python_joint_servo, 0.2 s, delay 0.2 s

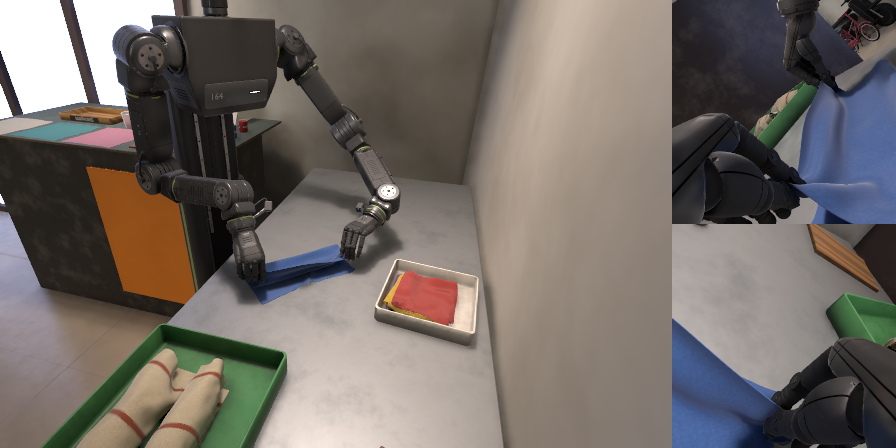R joints -11 2 -10 111 164 68 -146, 423 -173 845, -2 6 -100, 94 -34 -4, 0, tips 13 39 105, 19 46 107, 2 38 105, -10 38 102, -23 39 91. L joints 33 24 -53 57 120 -55 -104, 499 50 844, 8 -49 -87, -4 87 -49, 0, tips 12 -43 104, 21 -45 106, 1 -41 107, -10 -38 102, -23 -39 92. Torso joints 851. Base. Camera 1053 -570 1383, -61 63 -48, 71 70 3
right.servo_j([-0.186, 0.039, -0.181, 1.929, 2.868, 1.193, -2.554])
right.gripper.move(0.000)
right.move_thumb(0.013, 0.039, 0.105)
right.move_index(0.019, 0.046, 0.107)
right.move_middle(0.002, 0.038, 0.105)
right.move_ring(-0.010, 0.038, 0.102)
right.move_little(-0.023, 0.039, 0.091)
left.servo_j([0.583, 0.414, -0.926, 0.988, 2.090, -0.953, -1.816])
left.gripper.move(0.000)
left.move_thumb(0.012, -0.043, 0.104)
left.move_index(0.021, -0.045, 0.106)
left.move_middle(0.001, -0.041, 0.107)
left.move_ring(-0.010, -0.038, 0.102)
left.move_little(-0.023, -0.039, 0.092)
torso.move(0.851)
base.move(0.000, 0.000, 0.000)

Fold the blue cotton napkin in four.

right.servo_j([-0.161, -0.094, -0.061, 1.856, 2.861, 1.163, -2.714])
right.move_thumb(0.016, 0.064, 0.092)
right.move_index(0.015, 0.026, 0.098)
right.move_middle(0.004, 0.032, 0.102)
left.servo_j([0.650, 0.332, -0.944, 0.797, 2.092, -1.039, -1.848])
left.move_thumb(0.016, -0.065, 0.092)
left.move_index(0.016, -0.027, 0.099)
left.move_middle(0.005, -0.031, 0.101)
